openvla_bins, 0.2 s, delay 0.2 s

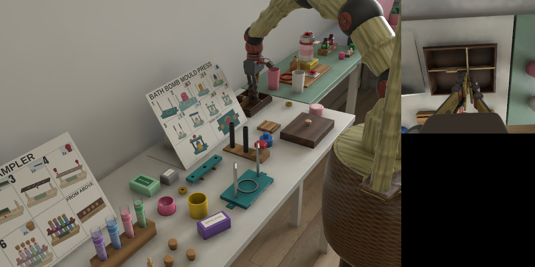R 243 -170 1776, 7 86 51, 62 -44 65, 3. Base. Camera 820, -8 -86 -51

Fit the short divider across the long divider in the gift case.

128 126 127 128 128 128 0 128 128 128
